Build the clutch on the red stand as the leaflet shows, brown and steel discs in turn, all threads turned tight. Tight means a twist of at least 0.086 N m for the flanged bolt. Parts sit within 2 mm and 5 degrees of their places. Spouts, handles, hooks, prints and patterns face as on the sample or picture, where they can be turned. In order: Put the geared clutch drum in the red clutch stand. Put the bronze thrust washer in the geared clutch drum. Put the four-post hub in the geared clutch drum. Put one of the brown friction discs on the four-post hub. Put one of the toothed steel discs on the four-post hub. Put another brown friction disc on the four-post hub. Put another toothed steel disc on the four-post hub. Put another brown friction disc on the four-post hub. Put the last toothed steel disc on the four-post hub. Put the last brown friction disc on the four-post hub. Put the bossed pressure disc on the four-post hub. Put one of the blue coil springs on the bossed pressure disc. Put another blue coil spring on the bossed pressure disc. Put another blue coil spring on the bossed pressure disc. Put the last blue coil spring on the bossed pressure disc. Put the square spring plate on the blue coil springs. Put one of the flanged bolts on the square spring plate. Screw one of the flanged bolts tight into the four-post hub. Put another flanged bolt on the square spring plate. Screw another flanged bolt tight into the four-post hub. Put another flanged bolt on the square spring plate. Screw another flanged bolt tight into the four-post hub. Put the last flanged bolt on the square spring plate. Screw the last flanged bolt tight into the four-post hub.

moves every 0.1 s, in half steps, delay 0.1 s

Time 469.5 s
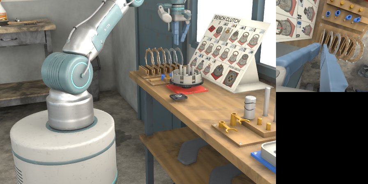C519 R545581670500600501405500469006e488515592

R498514496501498502500
R496530497502498504500
R498538496502498504500
R499534498
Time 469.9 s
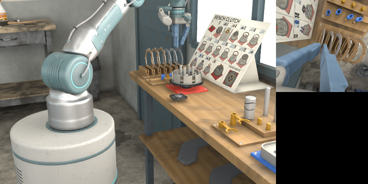C519 R545586670498600502405499468006e489516592

R501526497
R501518497
hold
R500500496
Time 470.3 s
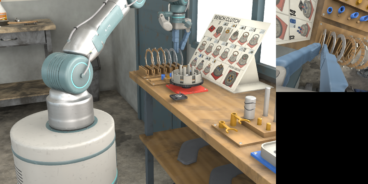C519 R545591670498600502405499468006e489517593

hold
hold
R499496498502500499494
hold
R498496496500500500500
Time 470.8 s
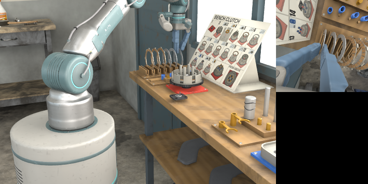C519 R545591670498600502405499468001e489516592

hold
R498498496
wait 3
R498476496
R499454494500502500500
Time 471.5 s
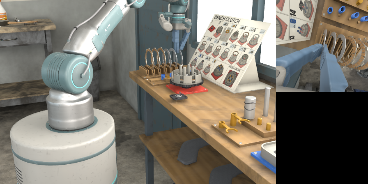C519 R545591670498600502405499468000e489516593

R499430485500508500500
R500424473500514500500
R502418448500526500500
R505416422499538503500
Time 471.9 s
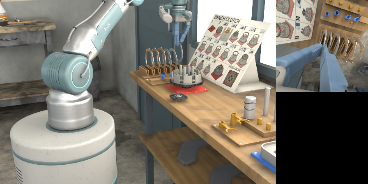C519 R545577667498600502403499475000e488510588

R503424401498548514500
R502438393498554528500
R503458394501556539500
R502470397506556544500
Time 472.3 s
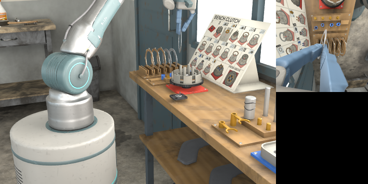C519 R546563647487599504401487509000e489500574

R501480404511554546500
R498486412514550544500
R500494420518546542500
R500498427521544539500
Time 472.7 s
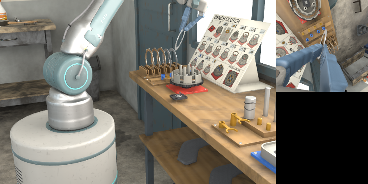C519 R546560628461589522420455541000e493494559

R502502430524542535500
R503506432524540533500
R504510434527538529500
R505516436528538526500
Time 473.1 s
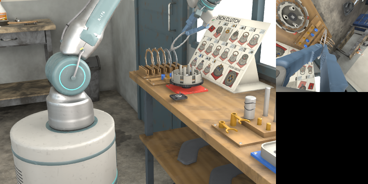C519 R547561614451572550449430551000e493490545

R504522438529536524500
R504528438528534522500
R505536440529532519500
R504544443530530517500
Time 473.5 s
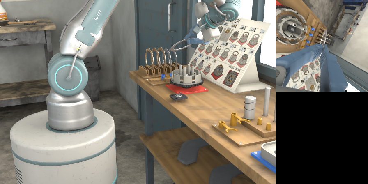C519 R548566601458550576475413543000e494488535

R504552454526526512500
R504554463520522510500
R500546478512514506500
R498534487506508504500
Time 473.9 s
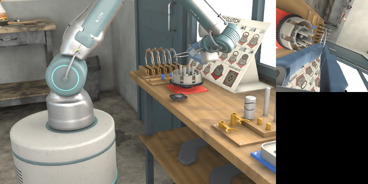C519 R550577592469532590490405530000e501492529

R496516497
hold
hold
R498498501502500499500
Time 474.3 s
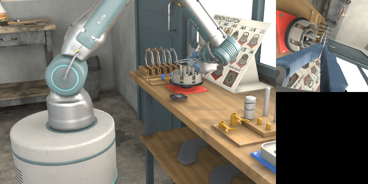C519 R550581591471530591491405529000e502493529

R498498501
hold
hold
hold
R496498502
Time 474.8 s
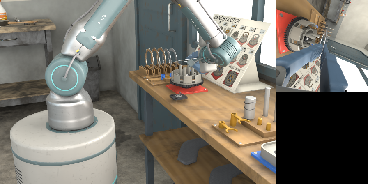C519 R550581591471529591491404528000e502493529

R495496504
hold
hold
R496498500
hold
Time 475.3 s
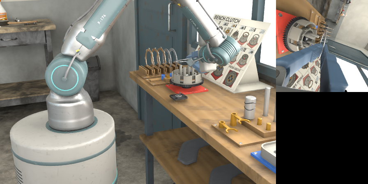C519 R549581591471529591491404528000e502493529

R496502502499500498500
R496514502496500495500
R495526503494500496500
R495530503494502496500
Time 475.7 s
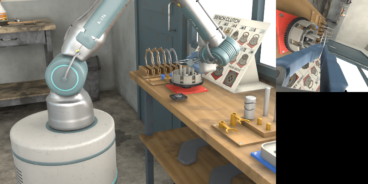C519 R549583592471531591489405530000e503494529

R497528504
R496522502
R496518502
R498514501
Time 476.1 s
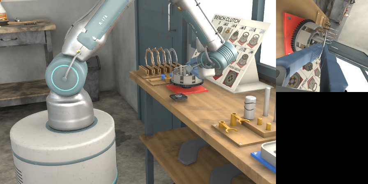C519 R549589592473534590489406532000e505495530

R497510499
R499506498
R498502496
hold
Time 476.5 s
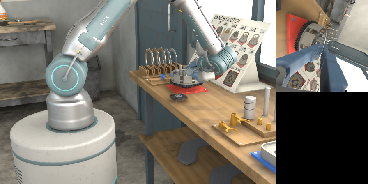C519 R549591592473534590489406532000e506496529

hold
R497498499500498500509
hold
hold
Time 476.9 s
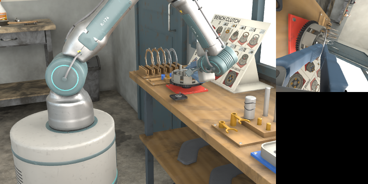C519 R549591592472533590489406531001e506497529

R502496490
R505494478
R507494472496502500500
R506494475492502497500
